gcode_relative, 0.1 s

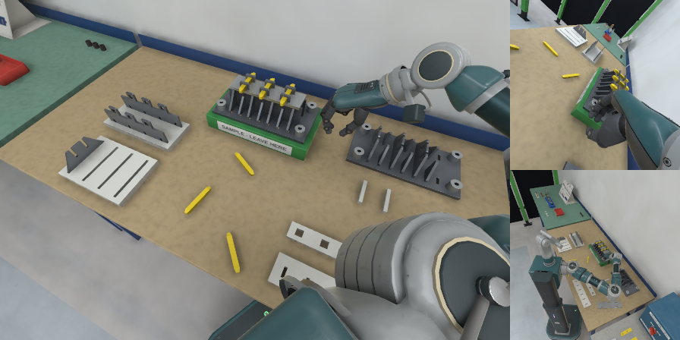R 322 -435 129, 7 1 -100, 86 51 7, 16, tips 15 32 124, 23 63 125, 6 62 125, -10 41 66, -21 39 60. Base. Head -35 56. Camera 108 -46 546, 46 -32 -83, -57 -82 0

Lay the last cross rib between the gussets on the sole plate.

G91 G1 X14.3 Y18.8 Z2.0 A0.0 B-0.4 C0.0 S15.8
